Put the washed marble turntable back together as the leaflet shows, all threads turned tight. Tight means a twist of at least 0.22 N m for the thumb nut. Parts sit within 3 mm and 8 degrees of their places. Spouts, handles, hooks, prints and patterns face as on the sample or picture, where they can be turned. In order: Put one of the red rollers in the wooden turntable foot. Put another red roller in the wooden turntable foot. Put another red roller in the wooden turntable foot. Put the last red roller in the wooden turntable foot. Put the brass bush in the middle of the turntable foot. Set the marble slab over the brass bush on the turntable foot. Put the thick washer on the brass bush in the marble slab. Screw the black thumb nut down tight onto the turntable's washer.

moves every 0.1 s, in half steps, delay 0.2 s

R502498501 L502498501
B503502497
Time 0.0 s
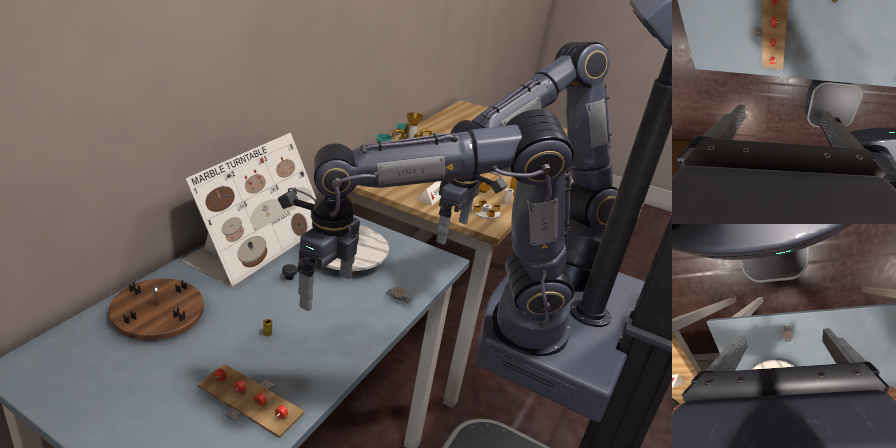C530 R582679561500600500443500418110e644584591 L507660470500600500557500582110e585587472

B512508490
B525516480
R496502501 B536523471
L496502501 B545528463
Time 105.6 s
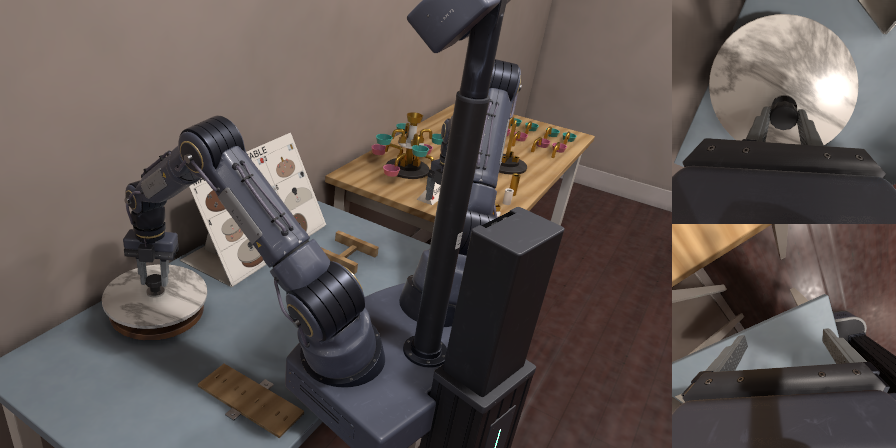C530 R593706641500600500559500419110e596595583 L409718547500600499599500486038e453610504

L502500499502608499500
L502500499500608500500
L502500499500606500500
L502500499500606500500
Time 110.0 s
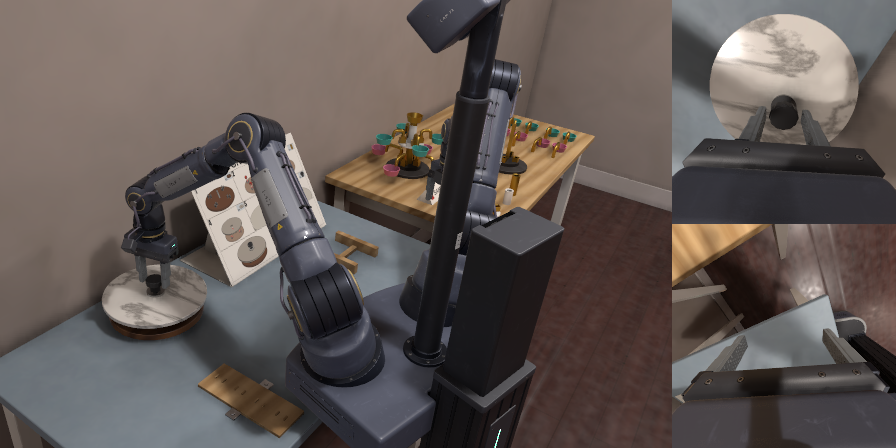C530 R593706641500600500559500419110e596595583 L409718547500600500406500533050e470615526

hold
hold
hold
hold
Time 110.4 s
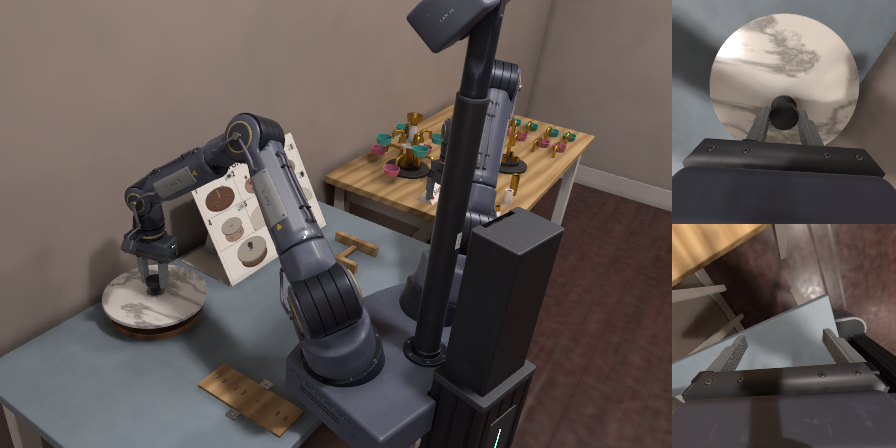C530 R593706641500600500559500419110e596595583 L409718547500600500406500533039e470615526

hold
L501498497500500500490
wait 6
L501498497500522500500
L501498497501546502500
L501498497501572502500
L501498497500594500500
L501500497501604502500
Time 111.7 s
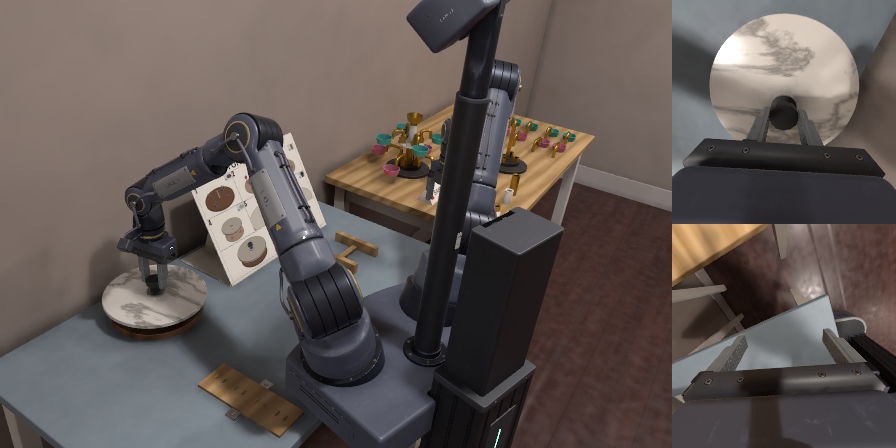C530 R593706641500600500559500419110e596595583 L409718547500600500412500548038e469614524

L501500497501608502500
L501500497500606500500
L501500497502606499500e479496475
L501500497502608499500
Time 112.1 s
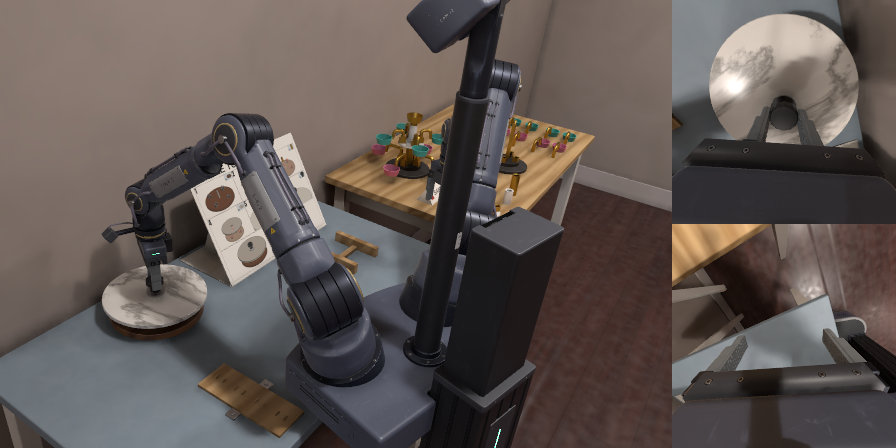C530 R593706641500600500559500419110e596595583 L409718547500600500457500590038e464611519

L501500497500608500500
L501500497500608500500
L501500497500608500500
L501500497500608500500
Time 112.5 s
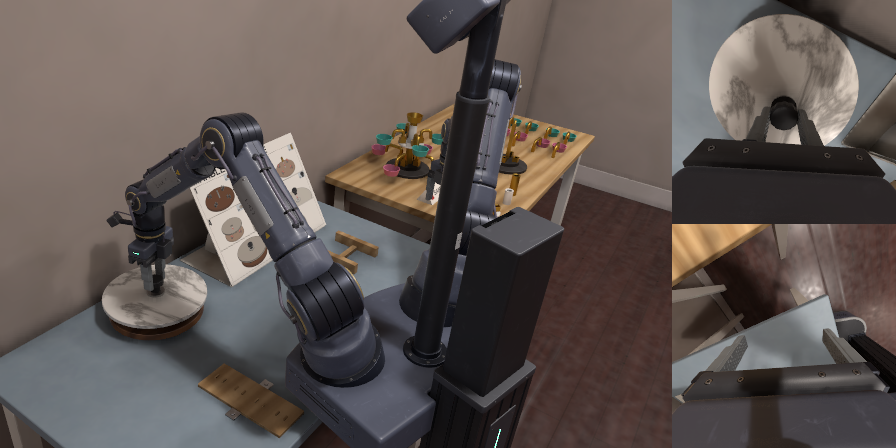C530 R593706641500600500559500419110e596595583 L409718547500600500542500591038e460610513

L501500497500608500500
L501500497500604500500
L501500497500606500500
L501500497500608500500
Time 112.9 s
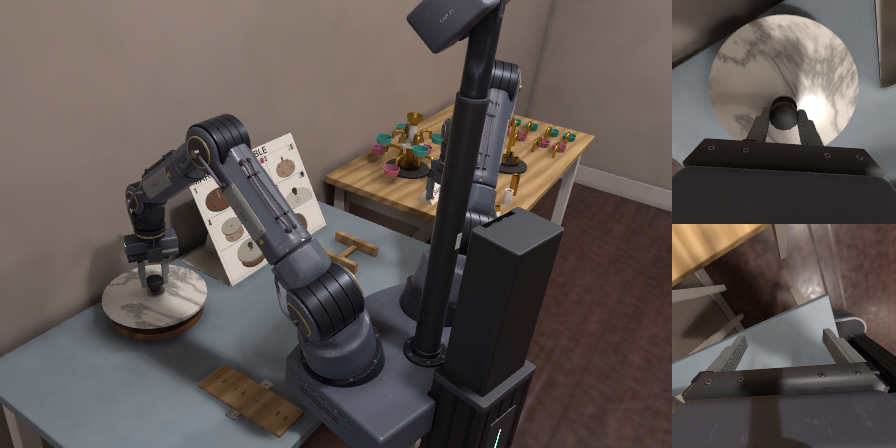C530 R593706641500600500559500419110e596595583 L409718547500600500594500534038e455610507

L501500497500608500500
L501500497500606500500
L501500497500606500500
L501500497500606500500e481510483
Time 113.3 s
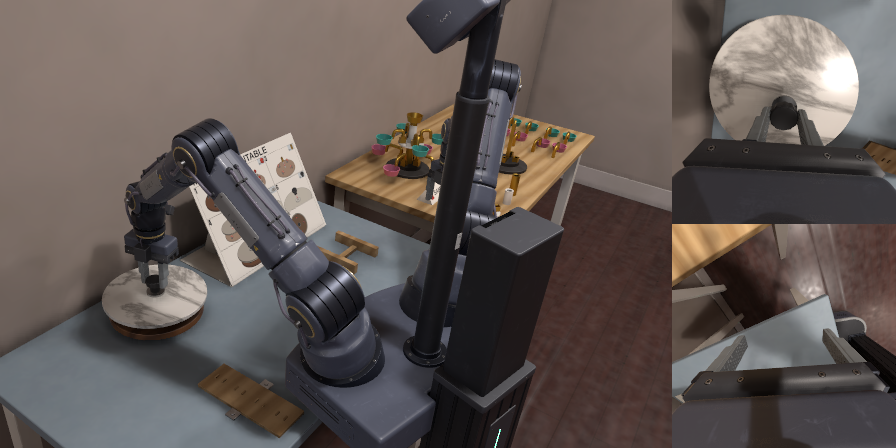C530 R593706641500600500559500419110e596595583 L409718547500600500594500467038e450611501

L501500497500606500500
L501500497500608500500
L501500497500602500500
L501500497500582500500
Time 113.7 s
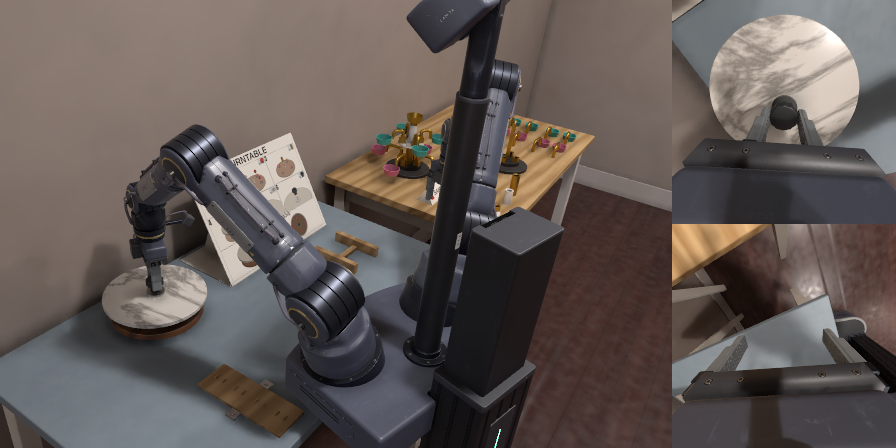C530 R593706641500600500559500419110e596595583 L409718547500600500535500406038e446612496

L501500497500560500512
L501500497500532500500
hold
L500500500500502500500
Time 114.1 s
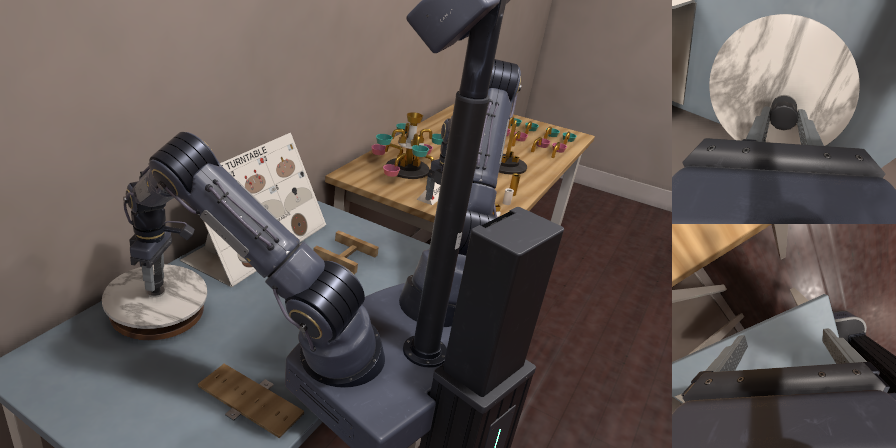C530 R593706641500600500559500419110e596595583 L409718547500600500475500403038e443614492

L500498500500496500500
L502498499500478500500
L501498497500454500500
L502498499500426500500
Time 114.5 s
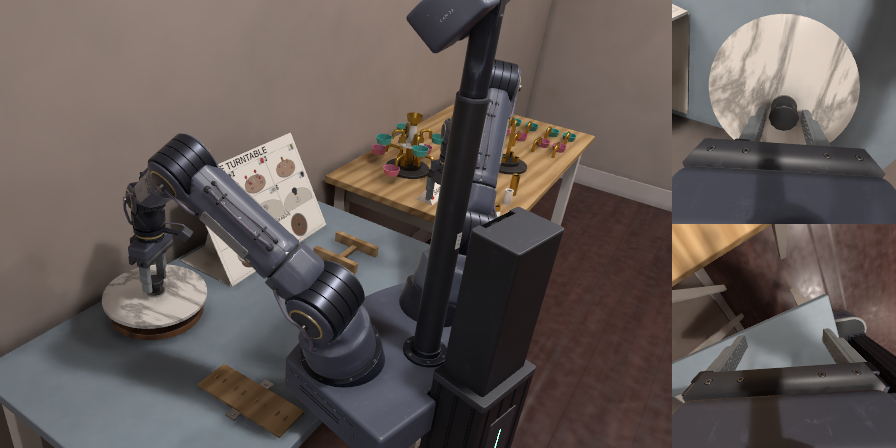C530 R593706641500600500559500419110e596595583 L409719547500600500470500405050e443615492

L500498500500404500500
L500498500500392500500
L501498497500392500500
L501498497500390500500e524490530
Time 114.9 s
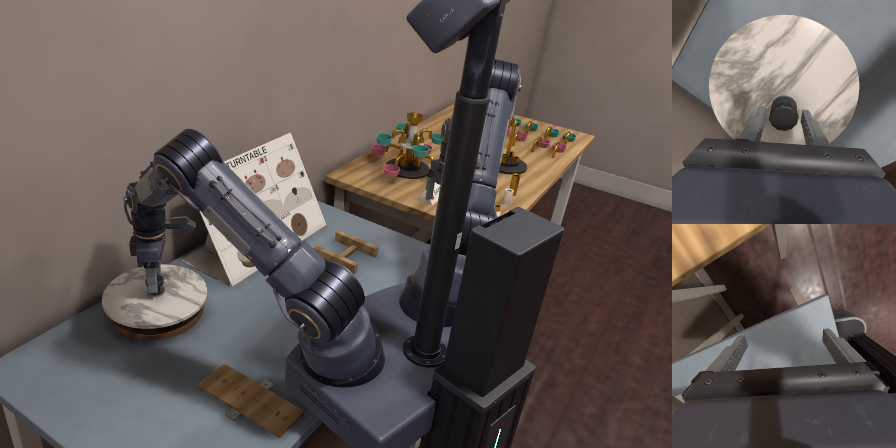C530 R593706641500600500559500419110e596595583 L409718547500600500520500402050e445613495

L501498497500390500500
L502498499500390500500
L502500499500390500500
L501500497500390500500
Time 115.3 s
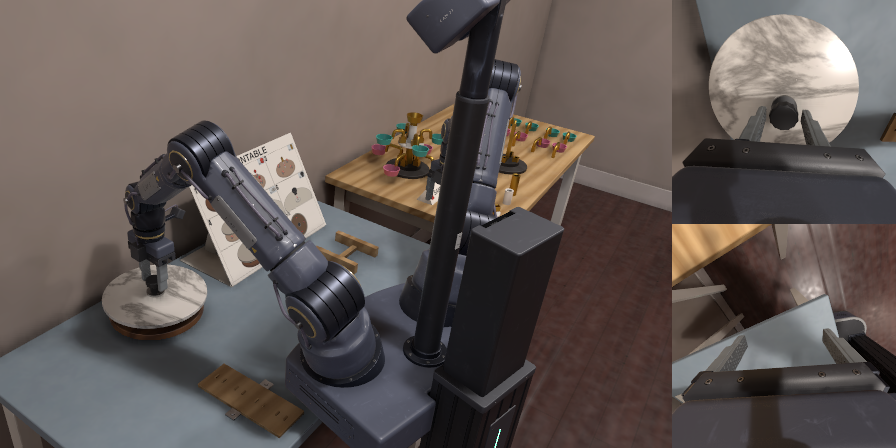C530 R593706641500600500559500419110e596595583 L409718547500600500578500438050e450611500

L499500498500392500500
L499498498500390500500
L501498497500392500500
L501498497500390500500
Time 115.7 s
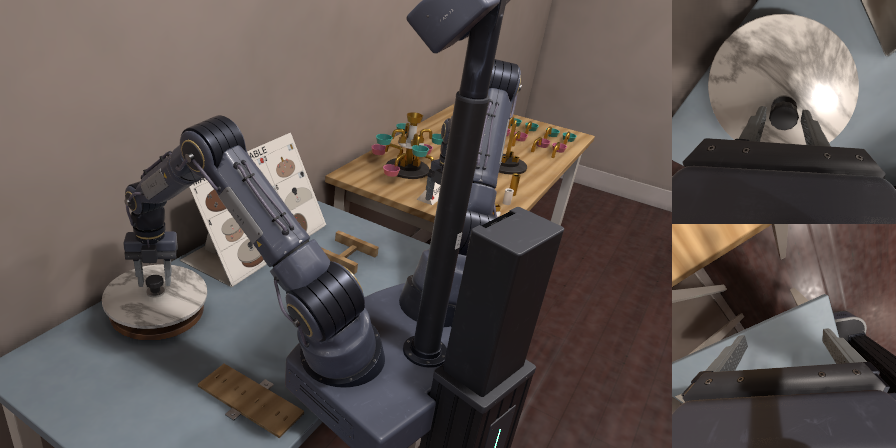C530 R593706641500600500559500419110e596595583 L409718547500600500597500523050e454610506

L501500497500392500500
L502498499500392500500
L502498499500390500500e527506535
L501500497500392500500
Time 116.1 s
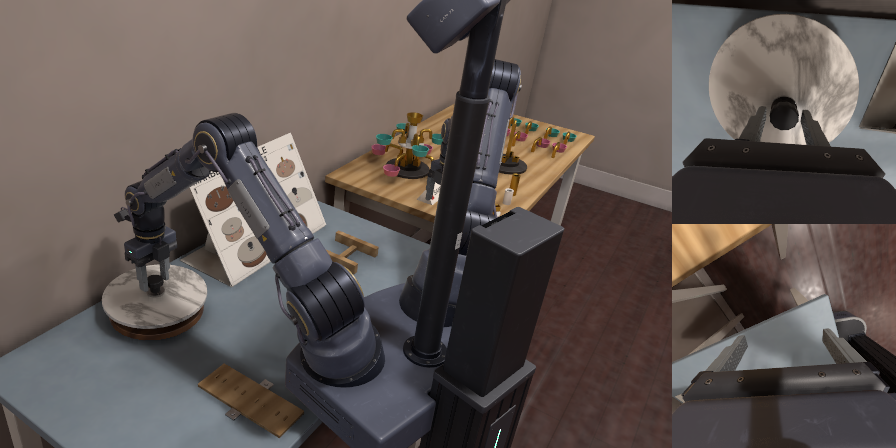C530 R593706641500600500559500419110e596595583 L409718547500600500551500586050e459610511

L499500498500392500500
L501500497500392500500
L501498497500392500500
L501498497500388500500
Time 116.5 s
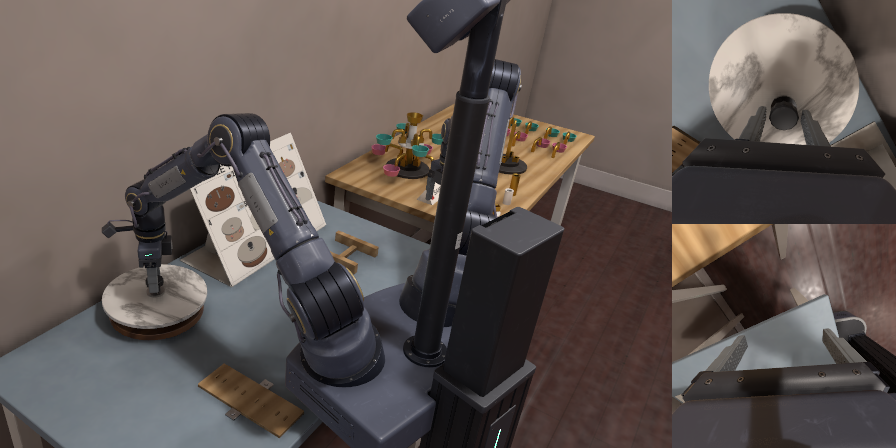C530 R593706641500600500559500419110e596595583 L409718547500600500473500596050e464611518

L499498498501388502500
L501500497500390500500
L501500497500394500500e523522533
L500498500500416500500
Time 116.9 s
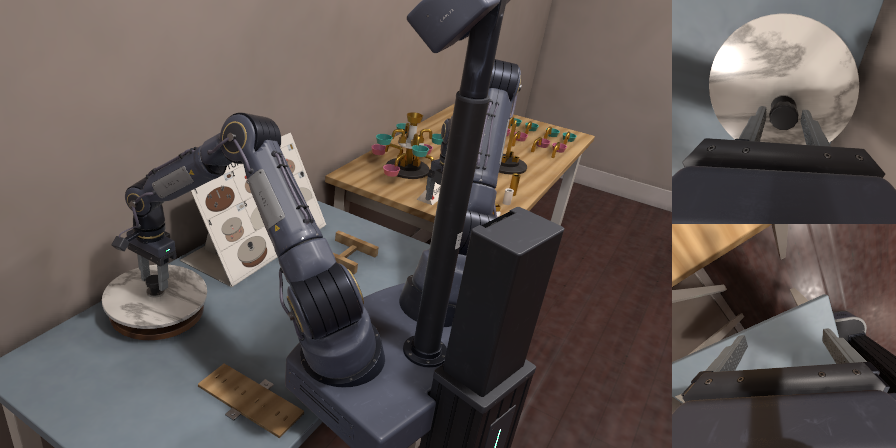C530 R593706641500600500559500419110e596595583 L409718547500600500412500548050e469614524

L499498498500438500500
L501498497501468502500
L501500497500490500500
hold
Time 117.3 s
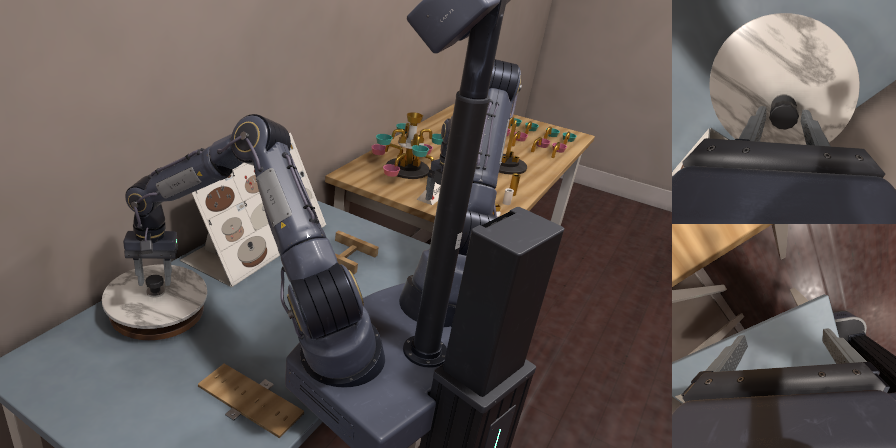C530 R593706641500600500559500419110e596595583 L409718547500600500400500491050e473617529

L501500497500500500480
hold
hold
hold
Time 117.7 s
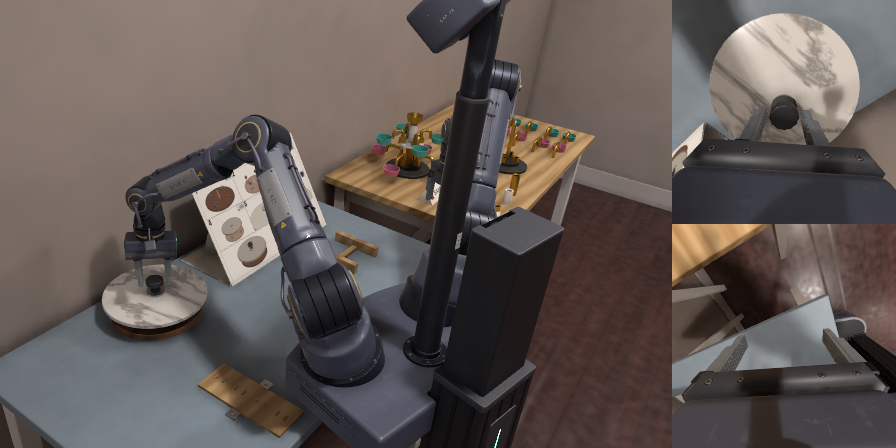C530 R593706641500600500559500419110e596595583 L409718547500600500402500482050e473617530

hold
hold
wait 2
L501500497502522499500
L501500497502548499500
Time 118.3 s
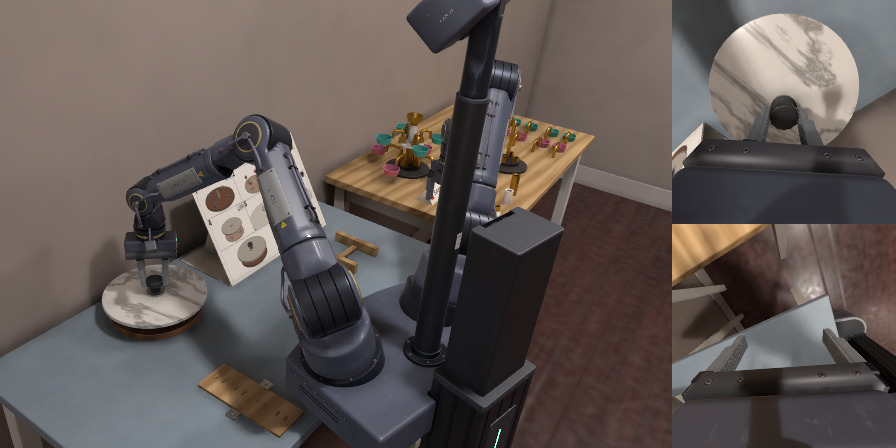C530 R593706641500600500559500419110e596595583 L409718547500600500402500482038e473617530

L501500497500574500500
L501500497500596500500
L501500497500608500500
L501500497500610500500
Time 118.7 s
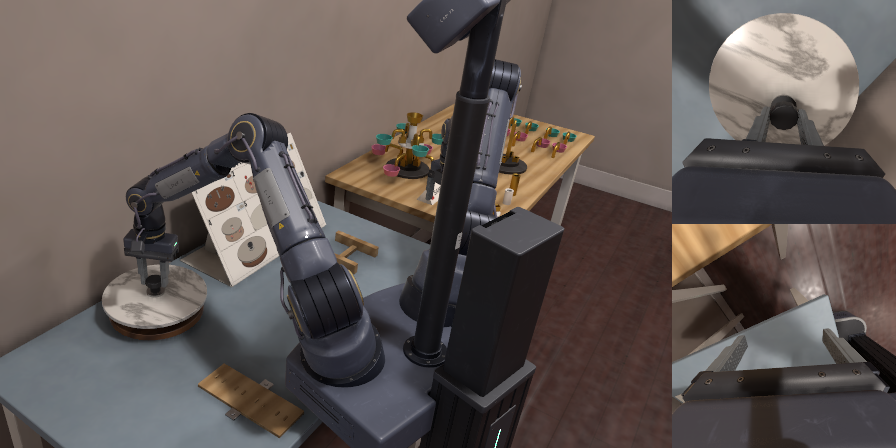C530 R593706641500600500559500419110e596595583 L409718547500600500402500522038e471615527

L501500497500610500500e477492476
L501500497500610500500
L501500497499610498500
L501500497499610498500
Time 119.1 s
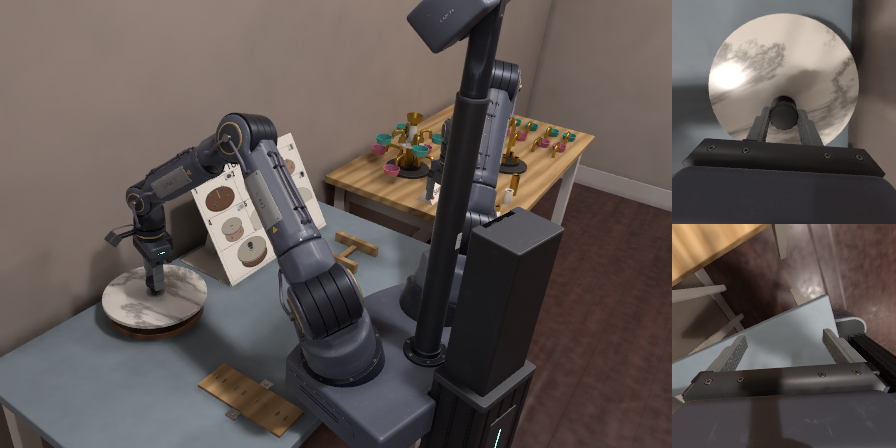C530 R593706641500600500559500419110e596595583 L409718547499600500448500586038e467612521

L499500498499610498500
L499500498500610500500
L499500498500608500500
L499500498500610500500
